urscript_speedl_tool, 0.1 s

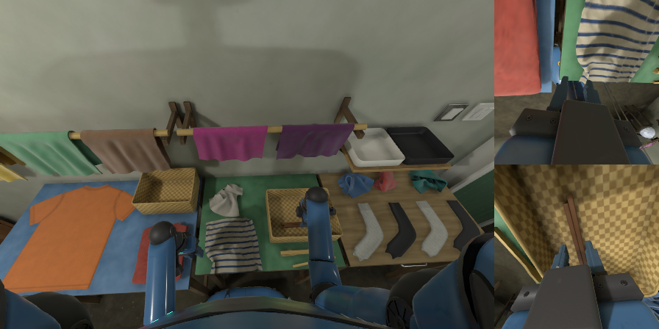R 253 839 339, 0 100 0, 0 0 100, 34. L -201 803 188, 26 97 -3, 96 -26 6, 33. Base. Head -3 52. Camera 1684, 0 78 62, 100 0 0

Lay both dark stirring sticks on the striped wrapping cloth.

speedl(in_tool([-0.023, 0.009, 0.051, -0.02, -0.03, -0.11]), a=5) # right
rq_move(161) # right
speedl(in_tool([0.000, 0.000, 0.000, 0.00, 0.00, 0.00]), a=5) # left
rq_move(167) # left
set_base([0.000, 0.000, 0.00])
set_head([0.00, 0.00])
